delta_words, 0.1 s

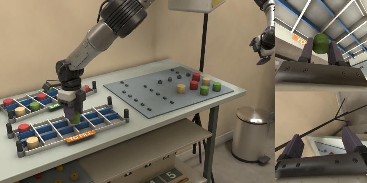R 585 485 1508, -7 69 72, 23 71 -67, 94. L -233 561 1037, 0 100 1, 45 0 89, 37. Base. Camera 644, 0 42 91, 100 0 0

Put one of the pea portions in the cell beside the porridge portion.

R right 0 L left 42 down 2 near 44 tipaway 0 close 4
